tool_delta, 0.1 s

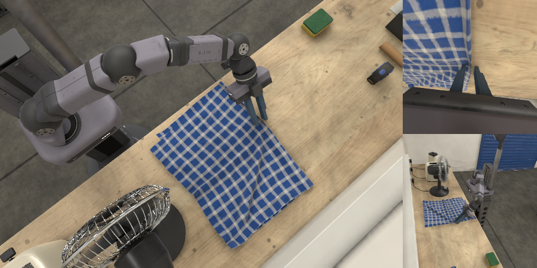R 189 906 290, 35 79 -50, 82 -1 57, 24. Camera 926, 0 97 26, 100 0 0

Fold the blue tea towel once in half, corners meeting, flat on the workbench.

R499500498
